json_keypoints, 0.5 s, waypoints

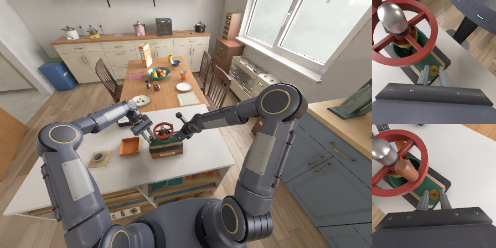R 508 -70 124, 41 36 -83, 66 -75 0, 26. L 513 88 124, -42 -36 -83, -66 75 1, 24. Base. Camera 52 -17 721, 66 -15 -73, -22 -98 0
{"right": {"points": [458.6, -113.9, 223.9, 493.2, -53.0, 123.8, 523.6, -87.3, 123.9]}, "left": {"points": [563.8, 131.5, 224.1, 498.6, 104.8, 124.5, 527.7, 71.4, 124.2]}, "base": [0.0, 0.0, 0.000]}

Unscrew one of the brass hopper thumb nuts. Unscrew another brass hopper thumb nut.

{"right": {"points": [502.9, -135.2, 223.0, 490.1, -67.0, 123.3, 527.0, -70.3, 123.2]}, "left": {"points": [518.1, 153.9, 223.7, 494.8, 89.3, 123.8, 529.0, 86.2, 123.7]}, "base": [0.0, 0.1, 0.000]}
